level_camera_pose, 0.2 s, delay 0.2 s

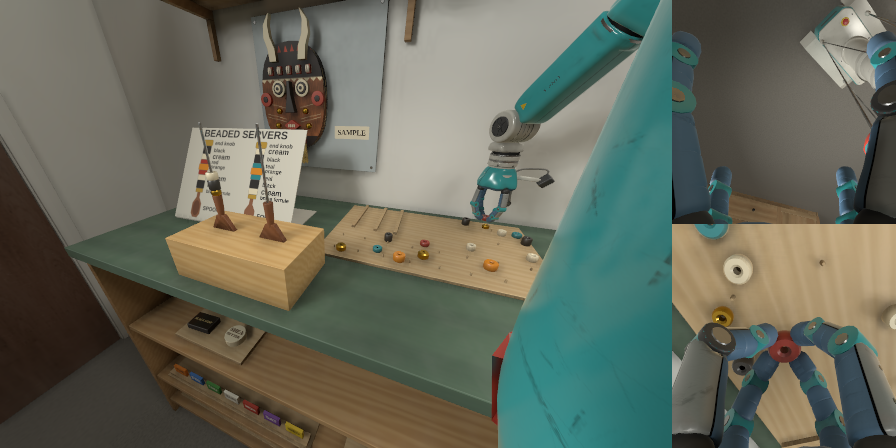R 395 236 540, 0 100 -1, -100 0 -5, 17, tips 0 -15 123, 16 0 124, 0 15 124, -14 0 124. L -390 -173 37, 0 100 0, 66 0 75, 126, tips 0 73 123, 73 0 123, 0 -73 123, -73 0 123. Base. Head -49 26. Camera 1102, 0 44 90, 100 0 0
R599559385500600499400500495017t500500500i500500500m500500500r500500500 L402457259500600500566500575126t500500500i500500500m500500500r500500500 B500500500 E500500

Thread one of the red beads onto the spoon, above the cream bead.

R580548382500600499409500459002t500505498i488500495m500489495r511500495
